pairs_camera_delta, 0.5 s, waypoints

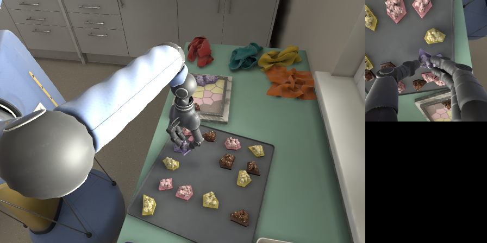R 11 75 951, 3 68 73, -80 -42 43, 25, tips 0 -25 176, 15 19 178, -15 25 178. Base. Camera 835, -3 -69 -73

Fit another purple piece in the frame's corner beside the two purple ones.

position x=+10 y=-109 z=+89 rotation rx=-1.9 ry=-25.2 rz=-27.0 grip=-15 thumb thumb_x=+0 thumb_y=+7 thumb_z=-3 index index_x=+0 index_y=-5 index_z=-2 middle middle_x=+0 middle_y=-5 middle_z=-1 | base forward=+0 left=+0 turn_left=-0.1
